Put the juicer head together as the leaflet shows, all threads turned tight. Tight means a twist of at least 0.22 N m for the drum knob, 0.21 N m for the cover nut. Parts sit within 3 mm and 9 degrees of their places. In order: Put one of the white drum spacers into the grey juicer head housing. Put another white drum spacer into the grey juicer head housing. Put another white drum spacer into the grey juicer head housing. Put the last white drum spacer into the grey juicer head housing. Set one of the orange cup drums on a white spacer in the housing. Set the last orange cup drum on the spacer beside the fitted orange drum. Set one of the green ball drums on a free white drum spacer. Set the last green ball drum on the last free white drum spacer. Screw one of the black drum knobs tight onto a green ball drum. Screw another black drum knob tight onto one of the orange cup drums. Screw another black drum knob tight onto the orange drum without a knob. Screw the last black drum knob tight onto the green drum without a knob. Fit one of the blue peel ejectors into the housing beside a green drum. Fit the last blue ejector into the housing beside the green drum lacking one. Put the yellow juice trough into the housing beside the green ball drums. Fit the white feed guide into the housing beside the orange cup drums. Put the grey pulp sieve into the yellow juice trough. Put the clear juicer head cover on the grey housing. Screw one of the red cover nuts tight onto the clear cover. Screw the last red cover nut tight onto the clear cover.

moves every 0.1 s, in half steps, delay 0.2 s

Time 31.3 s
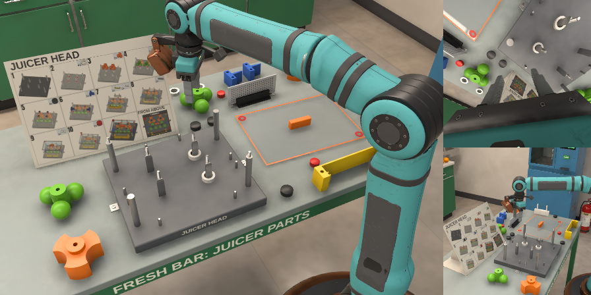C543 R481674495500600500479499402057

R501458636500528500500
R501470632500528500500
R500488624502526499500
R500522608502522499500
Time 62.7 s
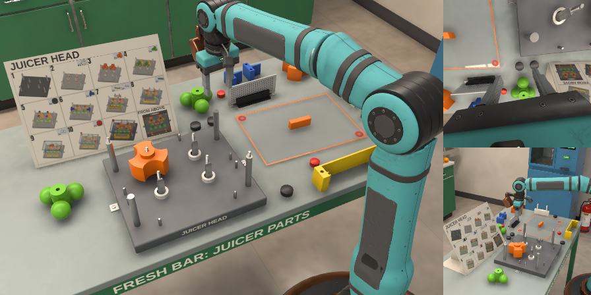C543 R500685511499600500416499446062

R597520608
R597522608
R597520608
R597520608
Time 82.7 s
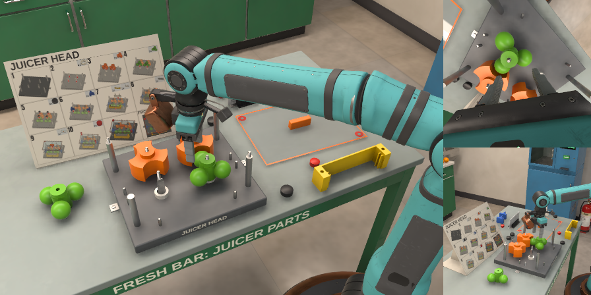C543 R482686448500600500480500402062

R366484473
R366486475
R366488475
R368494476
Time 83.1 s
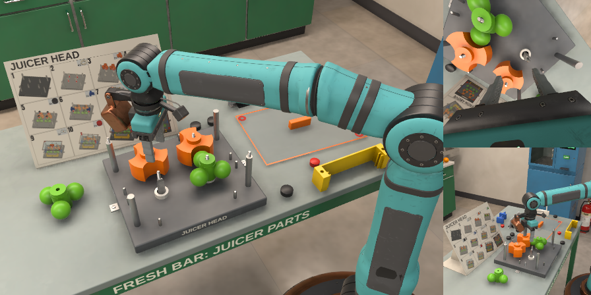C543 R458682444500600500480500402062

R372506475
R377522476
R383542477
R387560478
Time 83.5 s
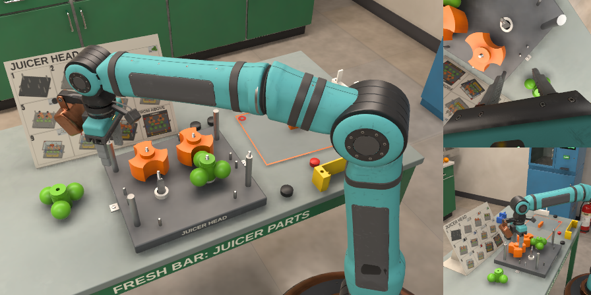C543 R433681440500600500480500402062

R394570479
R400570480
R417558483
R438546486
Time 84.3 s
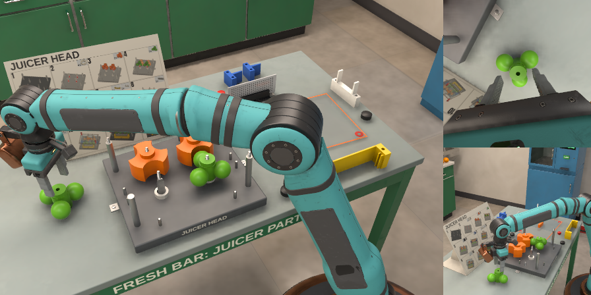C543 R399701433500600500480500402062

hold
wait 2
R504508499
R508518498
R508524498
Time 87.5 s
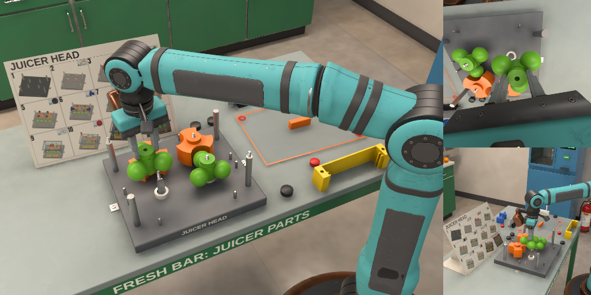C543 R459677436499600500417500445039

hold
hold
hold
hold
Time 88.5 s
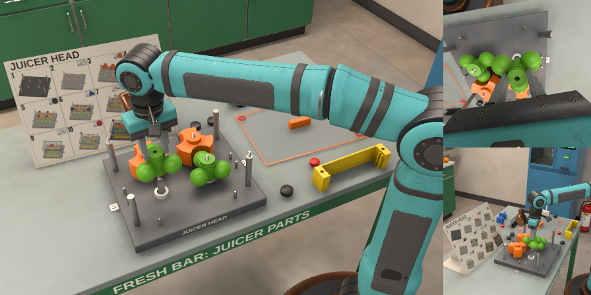C543 R463678436500600500414500449039

R503536499
R501548498
R503558499
R503558499
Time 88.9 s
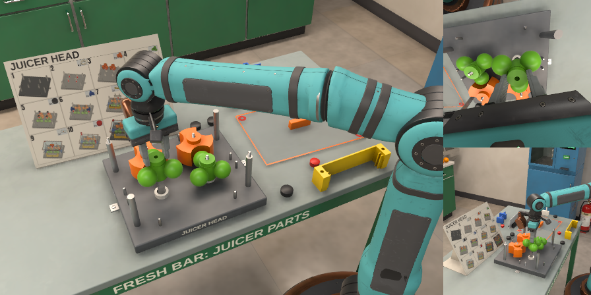C543 R463683436500600500414500449039

R503548499
R503534499
R501520498
R503508499
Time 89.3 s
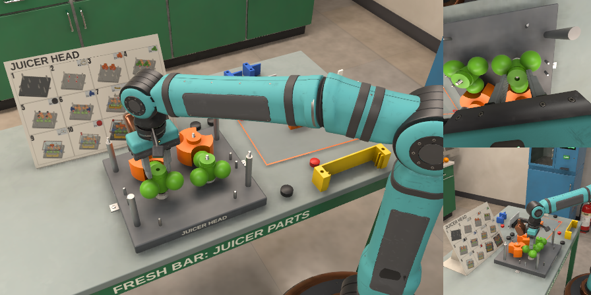C543 R463694436501600499414500449039

R503502499
hold
hold
R503498499500500500513
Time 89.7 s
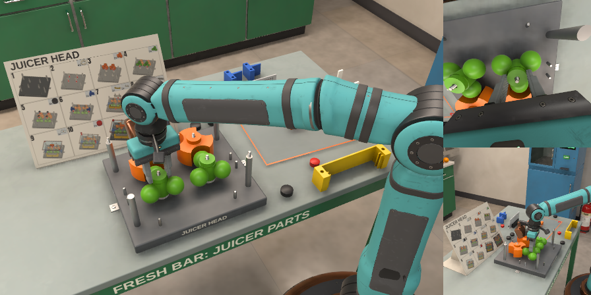C543 R463697436501600500414500449039

hold
hold
hold
hold
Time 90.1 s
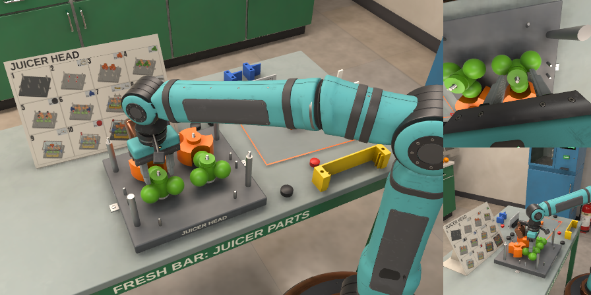C543 R463697436501600500414500449052

hold
R503494499
R503490499502500501500
R505478499
R510458499502496501500
R525440501499486502503
R549430504499472502500
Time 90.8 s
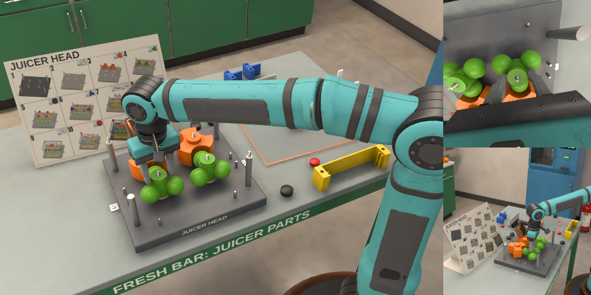C543 R463696436500600500414500449052

R581434507500456500500
R609446509502438501500
R630460509501426498500
R641470510500418500500
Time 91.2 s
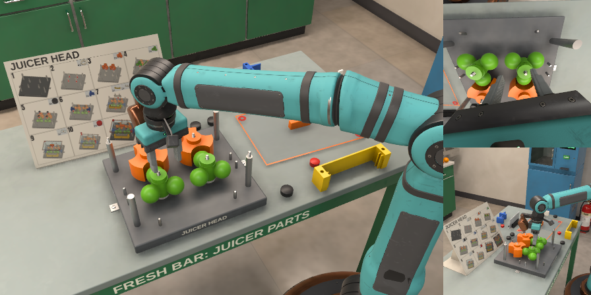C543 R470685437500600500423500436055

R645476512502414499500
R649478514500414500500
R647480512501414497500
R643486512500416498500
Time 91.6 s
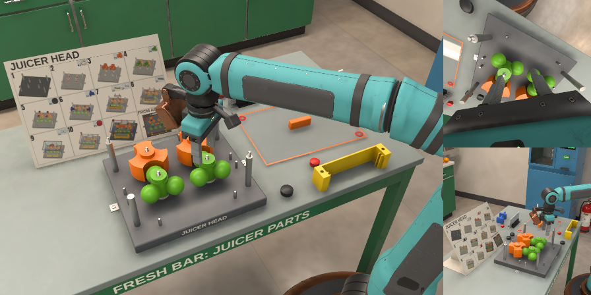C543 R495679439499600500463500407055

R634502511502420498500
R622526511500428498500
R606560508500438498500
R589590507501448498500
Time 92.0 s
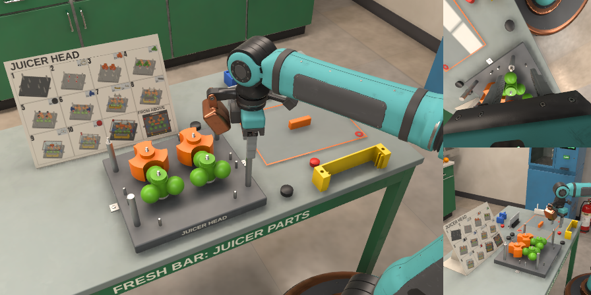C543 R521677441499600500515500401055

R571612505503458499500
R556622504501468498500
R540616502501478498500
R527596502500486500500
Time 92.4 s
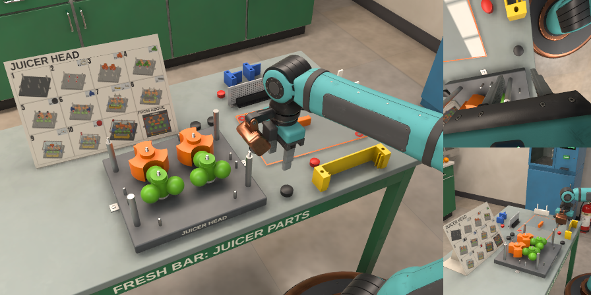C543 R538691443500600500548500412055

R516568501500490500500
R509540501
R503518500
R501504498
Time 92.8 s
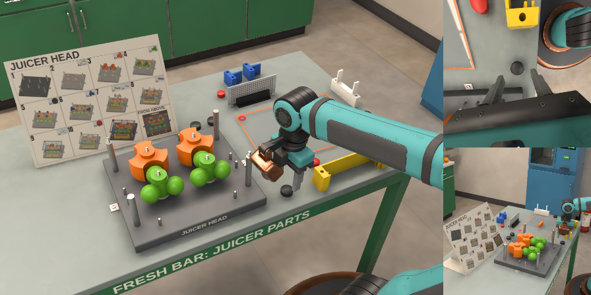C543 R544710443500600500558500419055

hold
hold
hold
hold
hold
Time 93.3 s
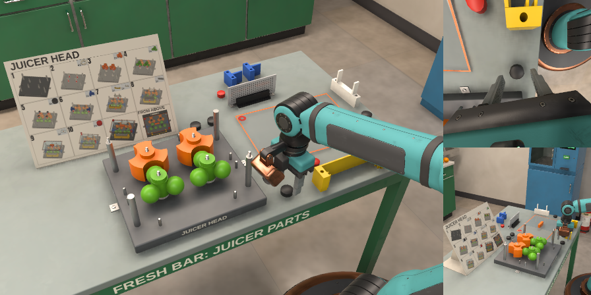C543 R544712443500600500559500419055

hold
R498500499
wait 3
R501510498502502501500
R501522498
R501532498
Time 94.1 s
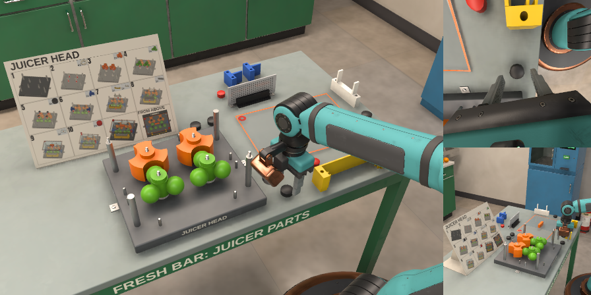C543 R544713443500600500559500419055

R500530500
R500522500
R500514500501500498462
hold
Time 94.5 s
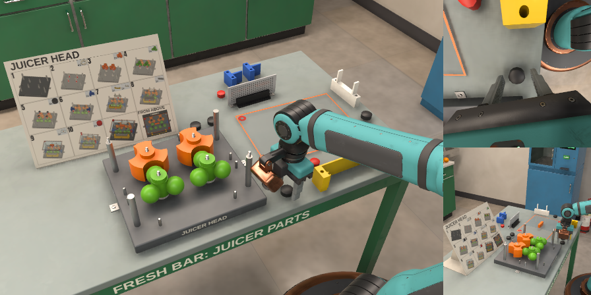C543 R544718443500600500558500419055

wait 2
R500498497
R500494497
R498488499
R494470501500494500500
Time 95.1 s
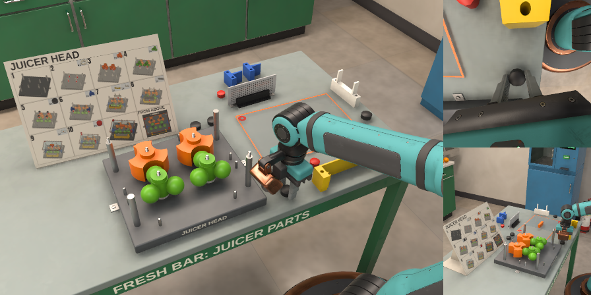C543 R544719443500600501558500419032

R487448501500488500500
R479418502500480500500
R473396502500476500500
R468382505500470500500
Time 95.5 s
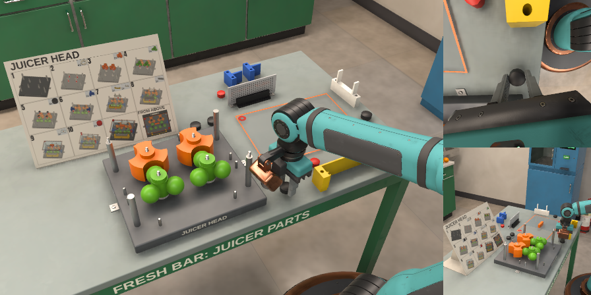C543 R543715443500600501561500421032

R465376503500468500500
R460378503499464501500
R455388504499460501500
R444410507499448498500
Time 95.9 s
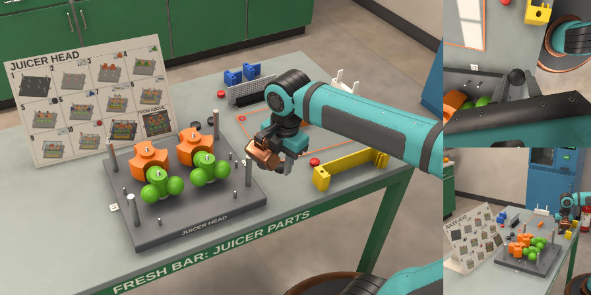C543 R537695444500600501574501433032

R430436508499438498500
R416466511500424500500
R407490512500416500500
R401510513500410500500
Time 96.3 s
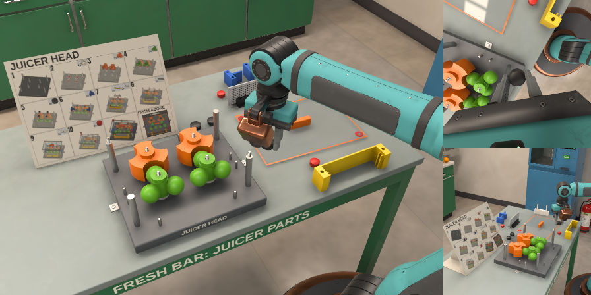C543 R528678445500600500591500458032

R398524511500408500500
R400538511500408500500
R408548511500414500500
R423548510499428502500
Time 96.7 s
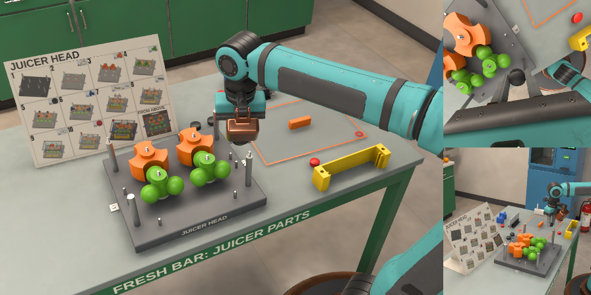C543 R510678448501600500599499512032

R440542507499444502500
R464526503499464502500
R480514501500480500500
R493504500500492500500
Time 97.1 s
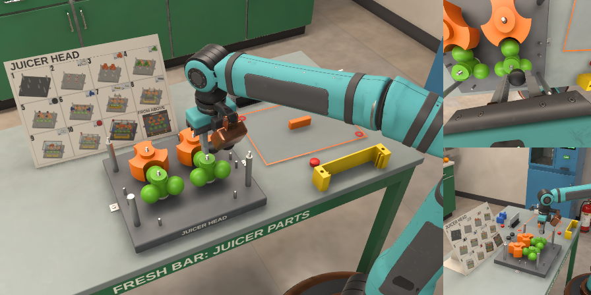C543 R495687450500600500582500557032

hold
hold
hold
hold
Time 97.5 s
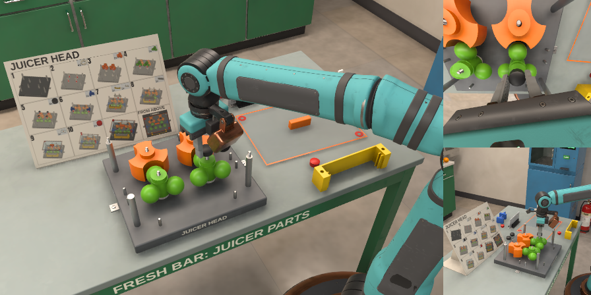C543 R492689450500600500577500564032

hold
hold
R504498498
hold
hold
R503496500
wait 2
R501500498
R501502498
R501506498
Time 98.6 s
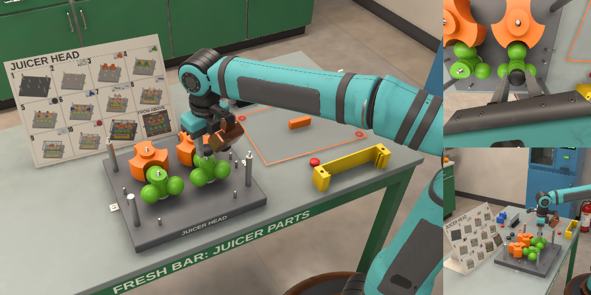C543 R492689450500600500577500564032

R503508500
R503510500
R503510500500500503500
R501508498
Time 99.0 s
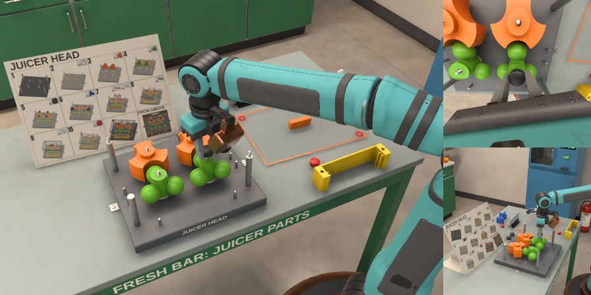C543 R492690450500600500577500564032

R501506498500508500504
R501504498500544500500
R503502500500588500500
R503500499500618500500
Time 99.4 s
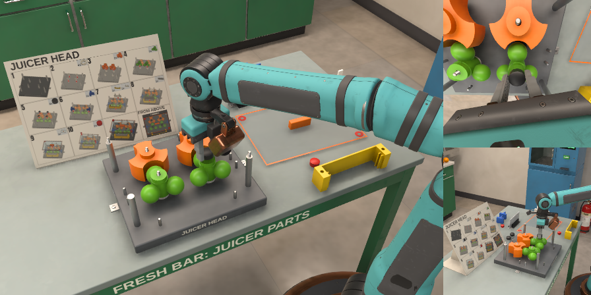C543 R492692450499600500578500563032

R504500500500628500500
R504500501500630500500
R504500500500630500500
R504500499498630500500
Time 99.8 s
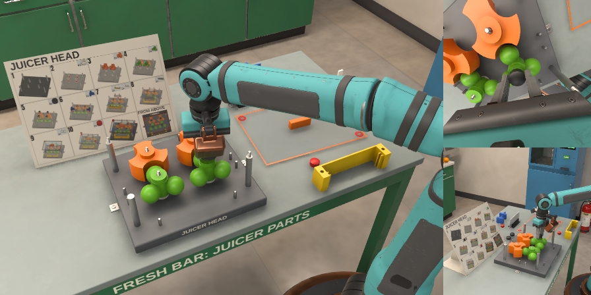C543 R492692450500600500600500505033

R504500500498630501500
R504500500500630500500
R506500500500630500500
R506500499500630500500
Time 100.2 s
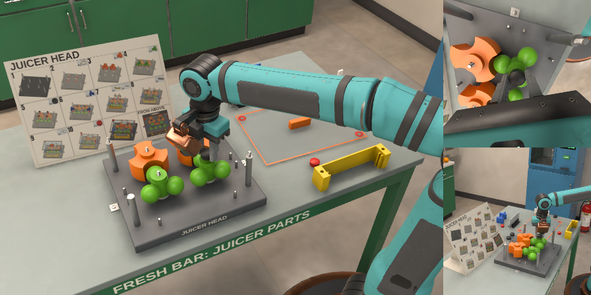C543 R492692450500600500572500430033

R507500499500630500500
R506500499500630500500
R506500498500630500500
R506500499498630500500
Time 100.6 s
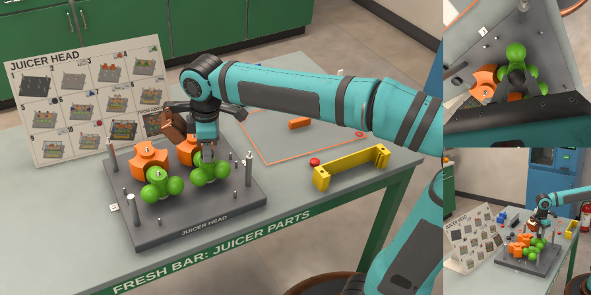C543 R492692450499600500498500400033

R505500498498630501500
R505500496497630500500
R506500497499630499500
R505500496498632499500
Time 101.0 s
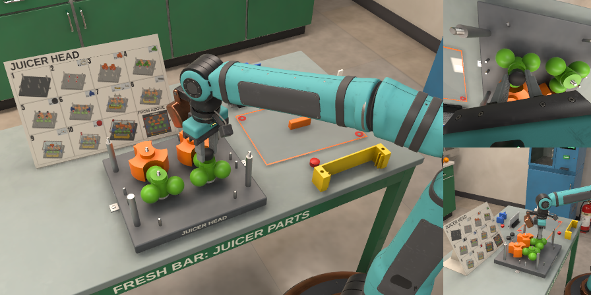C543 R492692450499600500426499433033

R505500498500632500500
R504500497498630500500
R504500498498630500500
R503500497498630501500
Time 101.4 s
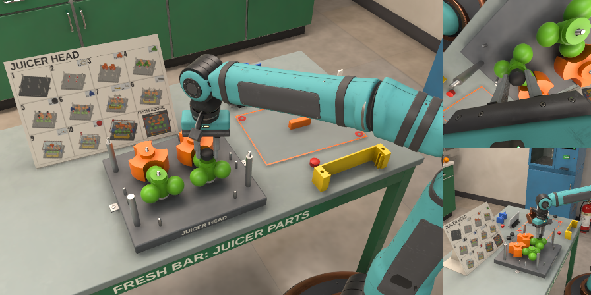C543 R492692450499600501400499509033

R503500496500630500500
R503500497500630500500
R502500497497630500500
R504500497497628501500
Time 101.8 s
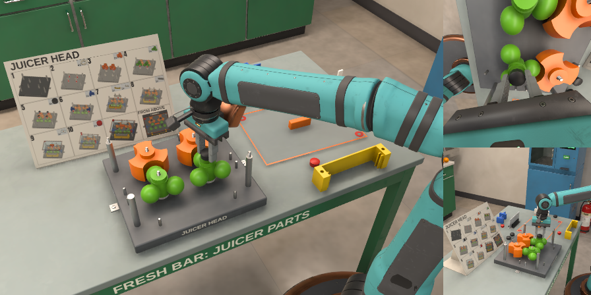C543 R492692450499600501438499578033

R502500499498598499500
R502500498498554500500
hold
hold
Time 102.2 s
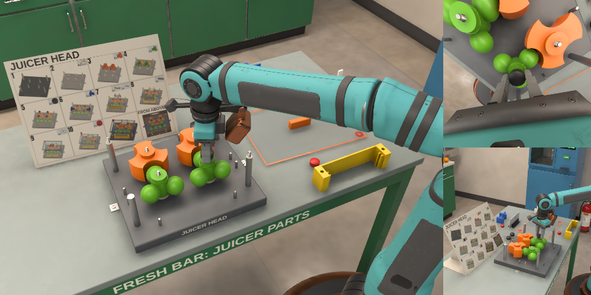C543 R492693450499600501510499600033

hold
R504498497500454500516
R504498497500410500500
R504496498500378500500
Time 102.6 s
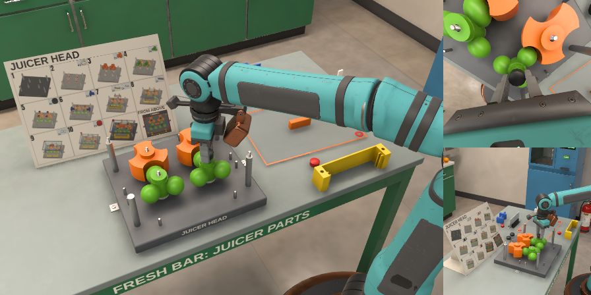C543 R492693450500600501518500598033

R502496500500372500500
R502496501500370500500
R503498499500372500500
R501498498500372500500
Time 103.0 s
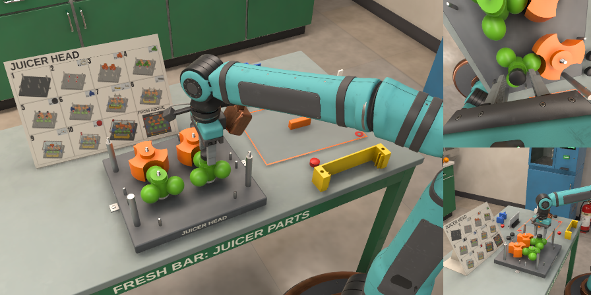C543 R492692450499600500455500589049

R502498499502372499500
R502498499503370501500
R501498498502372501500
R502498498500372500500
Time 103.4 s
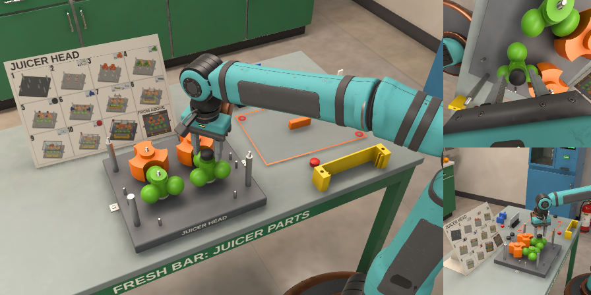C543 R492692450500600500404500528049

R502498498500372500500
R503498499500370500500
R503498499500372500500
R501496499500372500500
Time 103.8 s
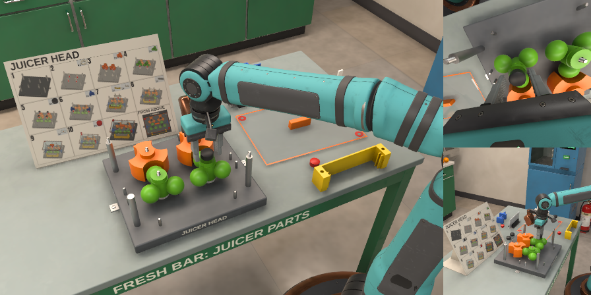C543 R492693450500600500413500450049

R502498499500372500500
R502498499501370502500
R502498500500372502500
R502498500500372500500
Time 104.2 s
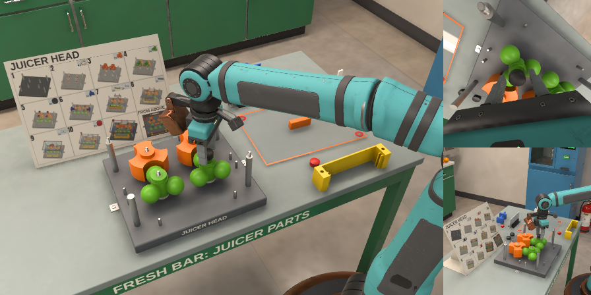C543 R492692450500600500477500403049

R502498498500372500500
R503498499500370500500
R501496498500372500500
R501498499501372499500
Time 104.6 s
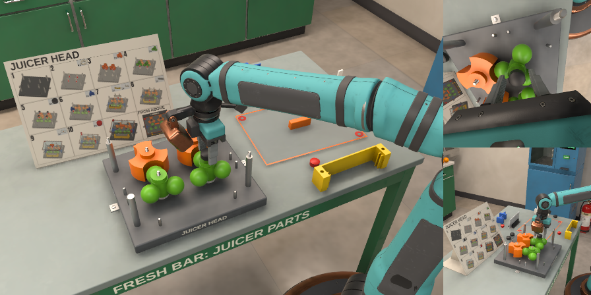C543 R492693450500600500555500417049

R502498499502372499500
R502498499500370500500
R502496500500372500478
R502498500500428500500
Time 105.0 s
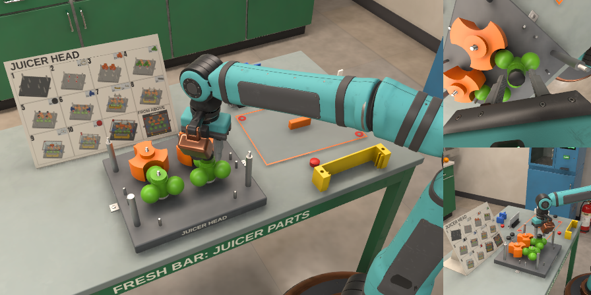C543 R492693450500600500599500483049

R502498499500516500500
R503498499500590500500
R504498499500622500500
R504498499500630500500
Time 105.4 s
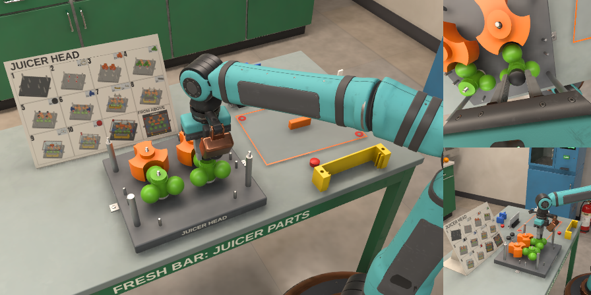C543 R492692450499600500596501530033

R504498498500632500500
R504498499498632501500
R504498498498630501500
R504498499498630501500
